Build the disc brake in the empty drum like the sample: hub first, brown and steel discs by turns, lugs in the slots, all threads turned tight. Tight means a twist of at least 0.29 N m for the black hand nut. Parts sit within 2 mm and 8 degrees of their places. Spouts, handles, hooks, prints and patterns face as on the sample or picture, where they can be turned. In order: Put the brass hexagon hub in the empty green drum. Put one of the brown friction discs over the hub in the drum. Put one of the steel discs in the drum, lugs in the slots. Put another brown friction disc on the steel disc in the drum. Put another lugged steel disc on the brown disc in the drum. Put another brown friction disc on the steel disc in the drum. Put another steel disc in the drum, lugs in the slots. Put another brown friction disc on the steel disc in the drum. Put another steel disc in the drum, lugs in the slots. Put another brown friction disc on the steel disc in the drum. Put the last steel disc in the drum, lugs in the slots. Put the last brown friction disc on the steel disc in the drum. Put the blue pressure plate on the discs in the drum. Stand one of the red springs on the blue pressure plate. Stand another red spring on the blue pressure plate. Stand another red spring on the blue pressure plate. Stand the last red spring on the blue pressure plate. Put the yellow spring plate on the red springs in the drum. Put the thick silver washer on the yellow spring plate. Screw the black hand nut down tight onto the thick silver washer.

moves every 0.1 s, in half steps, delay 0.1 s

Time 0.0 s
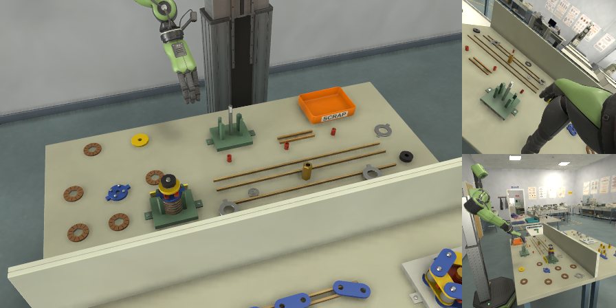C546 R467692502500600500540500408096t515488623i521606624m504606625r487607622e403599550

hold
R501504506502504498500
R502510516503510494500
R494524521505516489500
R479540514505520485500
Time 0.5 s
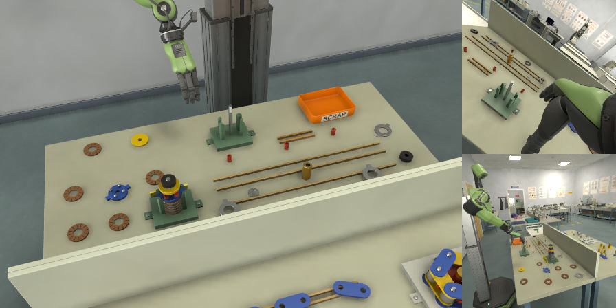C546 R467693504503600501536500407096t515488623i521606624m504606625r487607622e403601553

R455550496504520483500
R429554475505518485500
R410552463503514488500
R402546463503512490500
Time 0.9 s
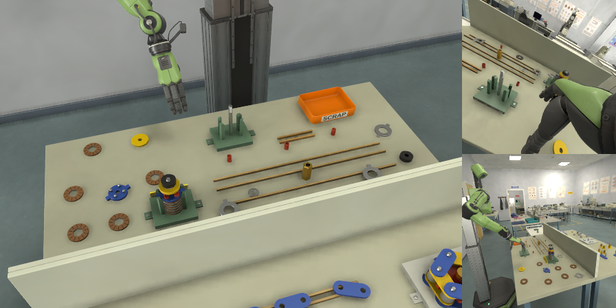C546 R457703502514599504523500403096t515488623i521606624m504606625r487607622e403607561

R403536471503512490500
R406526479501510492500
R422516486501508494500
R443510490502506496500
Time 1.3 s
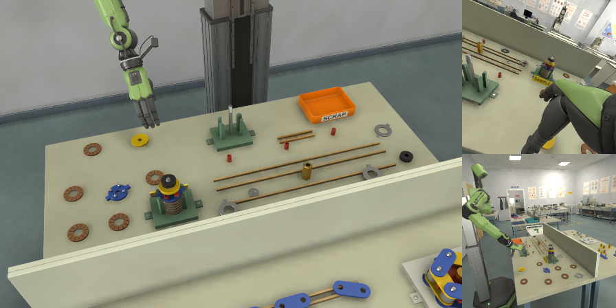C546 R437710497521598504516501401096t515488623i521606624m504606625r487607622e403607560

R467504493500504498500
hold
hold
R502500502500500500500
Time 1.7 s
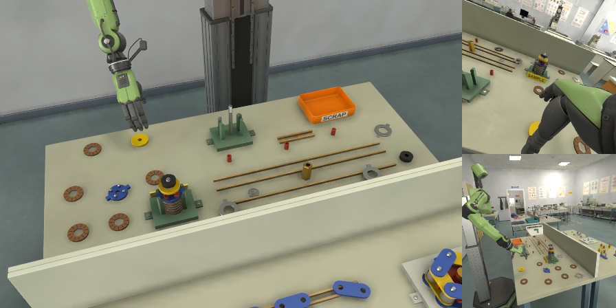C546 R431711496523597504514501401096t515488623i521606624m504606625r487607622e403607560

hold
B500500501
B501500506
B502500516
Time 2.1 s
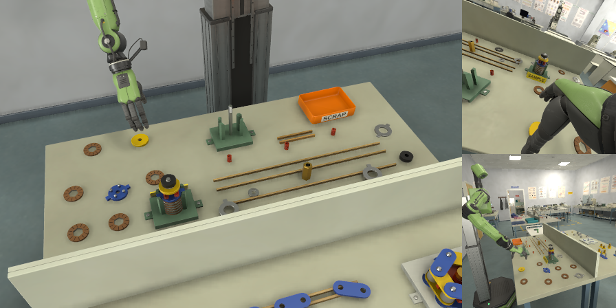C546 R432711496523597504514501401096t515488623i521606624m504606625r487607622e403607560

B504500529
B506500540
R504500498 B507500550
B508500559
